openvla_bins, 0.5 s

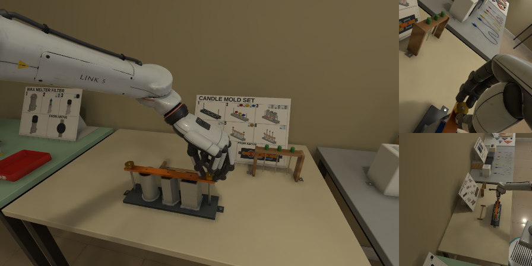R 30 116 548, 2 89 45, 98 6 -17, 18, tips 17 46 176, 34 85 177, 8 86 178, -14 61 80, -31 59 72. Base. Camera 495, -2 -90 -44

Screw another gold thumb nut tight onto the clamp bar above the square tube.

129 127 127 129 127 126 10 120 105 136 130 138 132 129 140 133 128 128 128 128 128 128 128 128 128
